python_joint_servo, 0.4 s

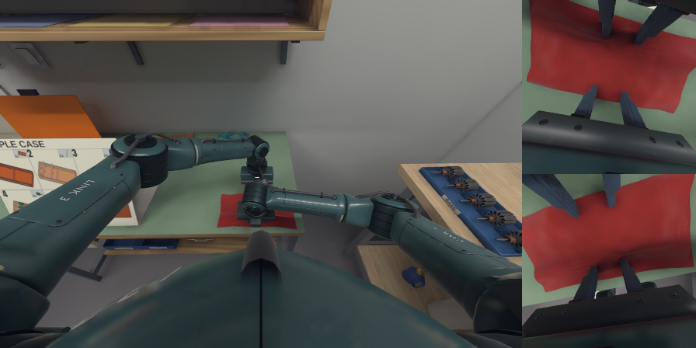R joints 51 13 -85 95 41 -87 82, 398 15 16, 21 1 -98, -2 -100 -1, 41. L joints 76 3 -107 55 95 -73 -128, 499 15 26, -14 1 -99, 0 100 1, 42. Torso joints 470. Base. Head 0 48. Camera 108 0 576, 67 0 -74, 0 -100 0
right.servo_j([0.897, 0.227, -1.478, 1.664, 0.708, -1.521, 1.432])
right.gripper.move(0.041)
left.servo_j([1.329, 0.055, -1.861, 0.962, 1.652, -1.279, -2.228])
left.gripper.move(0.042)
torso.move(0.470)
base.move(0.000, 0.000, 0.000)
head.move(0.000, 0.837)

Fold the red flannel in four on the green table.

right.servo_j([0.876, 0.208, -1.450, 1.640, 0.683, -1.557, 1.541])
left.servo_j([1.327, 0.054, -1.861, 0.960, 1.652, -1.278, -2.229])
head.move(0.001, 0.837)
